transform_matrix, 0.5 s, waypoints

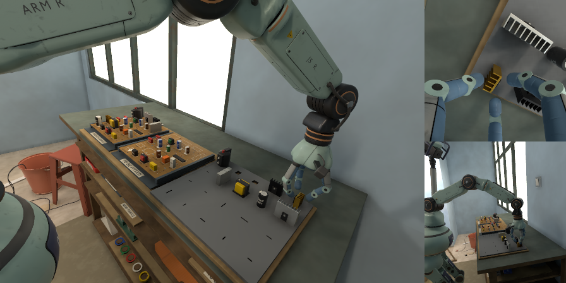R 568 -300 868, 0 -1 -100, 1 100 -1, 36, tips 0 -26 146, 22 13 146, -23 13 146. Base. Camera 64 -404 1197, 69 59 -42, 68 -73 9
matrix: -1.000 0.012 0.000 0.568 0.012 1.000 -0.005 -0.300 0.000 -0.005 -1.000 0.868; gripper: 0.036; thumb: 0.000 -0.026 0.146; index: 0.022 0.013 0.146; middle: -0.023 0.013 0.146
base: 0.000 0.000 0.000

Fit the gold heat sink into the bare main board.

matrix: -1.000 0.013 0.000 0.569 0.013 1.000 -0.007 -0.300 -0.001 -0.007 -1.000 0.854; gripper: 0.032; thumb: 0.000 -0.024 0.146; index: 0.020 0.011 0.146; middle: -0.021 0.012 0.146
